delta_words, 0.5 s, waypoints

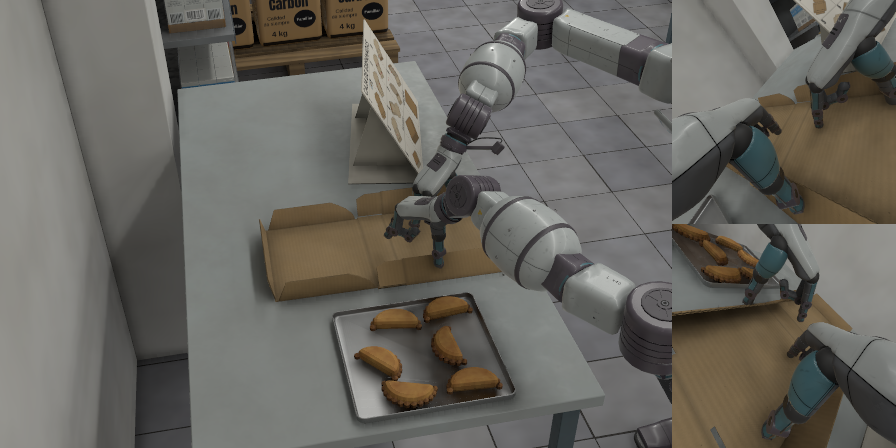R 176 1177 1589, -1 100 -1, -81 -1 -58, 82, tips 21 -13 151, 21 125 154, 9 54 93. L 117 1144 1446, -13 99 9, 79 16 -59, 78, tips 19 10 152, 22 -123 155, 8 -54 93. Base. Camera 1195, -3 60 80, 100 5 0

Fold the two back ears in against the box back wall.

R down 15 away 2 tipaway 0 close 15t500506501i503486503m500500500 L left 1 down 2 near 3 tipaway 1 close 11t510489502i500500501m500500500 B500500500
